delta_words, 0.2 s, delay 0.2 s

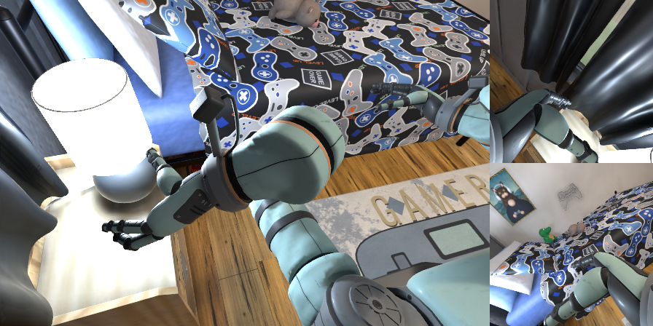R 295 341 447, -94 25 24, 30 23 93, 81, tips 13 -10 103, 18 89 104, 3 90 105. L -121 286 173, -76 37 54, 39 -42 82, 81, tips 13 10 103, 18 -89 104, 3 -90 105. Camera 651, 4 79 61, 100 -5 0

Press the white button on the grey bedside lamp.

R down 1 away 1 tipaway 0 close 23t498531503i502508496m499485502 L left 1 down 1 away 2 tipaway 0t500500500i500500500m500500500
